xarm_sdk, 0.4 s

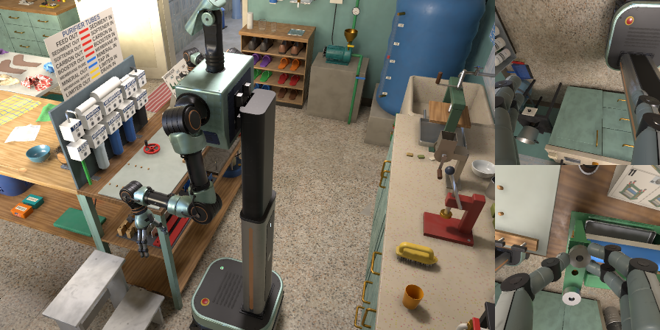R 479 -636 223, 0 0 -100, 30 -95 0, 18, tips 0 -17 145, 12 20 146, -12 17 147. L 223 311 77, -36 17 -92, -5 -99 -16, 126, tips 0 75 145, 12 -74 147, -12 -74 147. Base. Camera -485 1157 1293, 27 -74 -62, -94 -34 -1
right.set_servo_cartesian([479.3, -635.8, 222.8, 179.8, 0.3, 17.6])
right.set_gripper_position(122)
right.move_thumb(0.0, -17.0, 145.4)
right.move_index(11.5, 19.7, 146.1)
right.move_middle(-11.5, 16.7, 147.0)
left.set_servo_cartesian([223.3, 311.2, 76.9, -170.1, 21.5, 0.6])
left.set_gripper_position(850)
left.move_thumb(0.0, 75.1, 145.5)
left.move_index(11.5, -74.1, 146.5)
left.move_middle(-11.5, -74.1, 146.5)
base.move(0.0, 0.0, 0.0)

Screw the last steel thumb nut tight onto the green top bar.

right.set_servo_cartesian([479.5, -635.7, 222.0, 179.9, 0.3, 17.6])
right.set_gripper_position(177)
right.move_thumb(0.0, -22.2, 145.5)
right.move_index(11.5, 21.1, 146.1)
right.move_middle(-11.5, 21.4, 147.0)
left.set_servo_cartesian([223.4, 311.1, 76.9, -170.1, 21.5, 0.6])
base.move(0.0, -0.1, 0.0)
